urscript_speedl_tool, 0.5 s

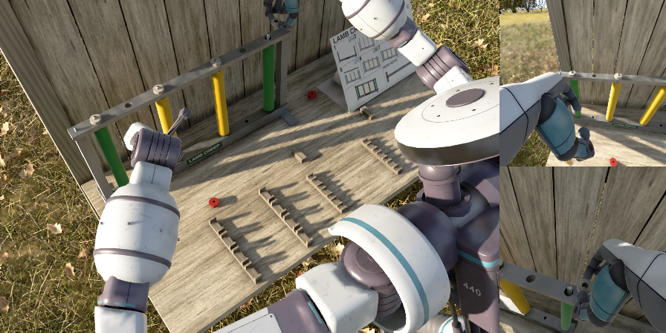R 51 911 1255, -31 93 -21, -58 0 82, 14, tips 24 34 133, 26 80 135, 9 56 78. L -248 892 738, 23 88 40, 86 0 -50, 22, tips 24 -28 134, 25 -87 135, 9 -54 93. Base. Camera 1326, -3 80 60, 100 4 0

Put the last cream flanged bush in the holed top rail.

speedl(in_tool([0.010, 0.001, 0.009, 0.00, 0.00, 0.00]), a=5) # right
rq_move(255) # right
set_thumb([0.000, 0.000, 0.000]) # right
set_index([0.000, 0.000, 0.000]) # right
set_middle([0.000, 0.000, 0.000]) # right
speedl(in_tool([0.000, 0.000, 0.000, 0.00, 0.00, 0.00]), a=5) # left
rq_move(208) # left
set_thumb([0.000, 0.000, 0.000]) # left
set_index([0.000, 0.000, 0.000]) # left
set_middle([0.000, 0.000, 0.000]) # left
set_base([0.000, 0.000, 0.000])
